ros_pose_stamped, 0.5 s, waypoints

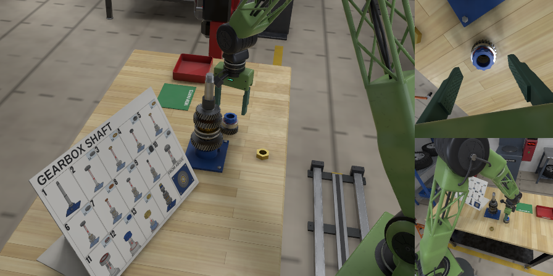R 708 -95 965, 0 0 -100, 96 27 0, 78. Base. Camera -21 924 1772, 50 -63 -60, -76 -65 4
pose: {position: {x: 0.7075, y: -0.0950, z: 0.9655}, orientation: {x: 0.603, y: 0.798, z: 0.001, w: 0.001}}
gripper: {position: 0.0784}
base: {forward: 0.0000, left: 0.0000, turn_left: 0.000}

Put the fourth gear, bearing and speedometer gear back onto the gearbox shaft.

pose: {position: {x: 0.7078, y: -0.0956, z: 0.8894}, orientation: {x: 0.603, y: 0.798, z: 0.001, w: 0.001}}
gripper: {position: 0.0715}
